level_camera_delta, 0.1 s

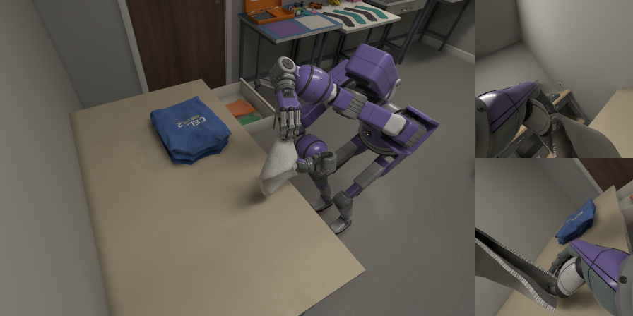R 154 799 657, -70 18 -69, -70 0 71, 17, tips 15 31 124, 21 62 125, 4 64 125, -13 62 122. L 150 545 610, 4 82 -57, -5 57 82, 1, tips 16 -40 123, 20 -57 126, 4 -55 125, -13 -50 122. Base. Camera 1697, 1 73 69, 100 -2 0

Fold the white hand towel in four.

R501500498500500500492t500503500i500496500m500496500r500496500 L500500500500500500499t502483493i499513495m500504498r500500500 B500500500
